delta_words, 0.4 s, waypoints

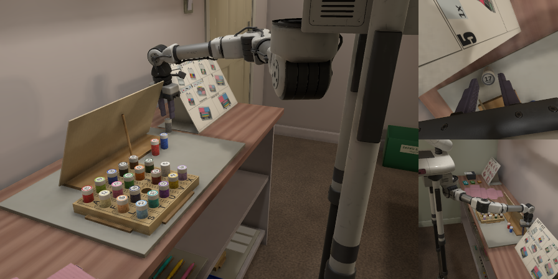R -163 441 1279, 7 99 8, 78 0 -62, 36. Base. Camera 525, 0 39 92, 100 1 0

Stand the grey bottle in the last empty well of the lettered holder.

R right 1 down 19 tipaway 0 B500500500
